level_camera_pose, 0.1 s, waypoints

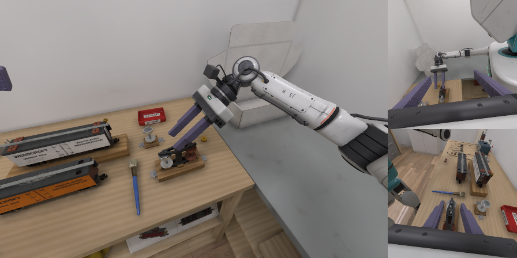R -52 314 309, -71 65 -27, -35 0 94, 48. L -174 67 87, 83 32 46, 46 7 -88, 128. Base. Camera 452, 0 67 75, 100 0 0
R487579327429565473465500594048 L456517272583532546546507412128 B500500500

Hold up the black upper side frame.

R487579327430566473464500593048
